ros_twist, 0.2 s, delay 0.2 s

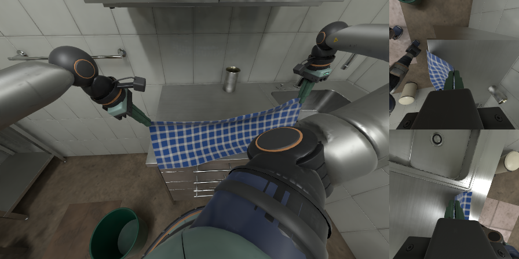R 66 -707 1070, -15 -9 -98, -82 57 8, 3. L 423 -185 1085, 1 -39 -92, 79 -56 25, 2. Head -48 48. Camera 92 -59 1396, 45 -50 -74, -74 -67 0

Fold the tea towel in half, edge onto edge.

right_twist: {linear: {x: 0.119, y: -0.080, z: -0.118}, angular: {x: -0.13, y: -0.17, z: -0.07}}
right_gripper: {position: 0.002}
left_twist: {linear: {x: 0.120, y: -0.083, z: -0.121}, angular: {x: -0.37, y: -0.36, z: 0.11}}
left_gripper: {position: 0.002}
head: {pan: 0.00, tilt: 0.00}
